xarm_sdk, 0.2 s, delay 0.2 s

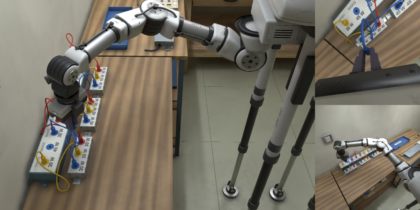R 816 267 1047, 10 -9 -99, -47 -88 3, 14. Base. Camera 516 976 1804, 3 -73 -69, -100 -4 -1
arm.set_servo_cartesian([815.7, 267.0, 1047.0, 178.0, -7.6, -27.8])
arm.set_gripper_position(104)
base.move(0.0, 0.0, 0.0)

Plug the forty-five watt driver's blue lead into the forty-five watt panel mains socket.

arm.set_servo_cartesian([913.3, 230.6, 991.7, 179.0, -33.7, -28.7])
arm.set_gripper_position(0)
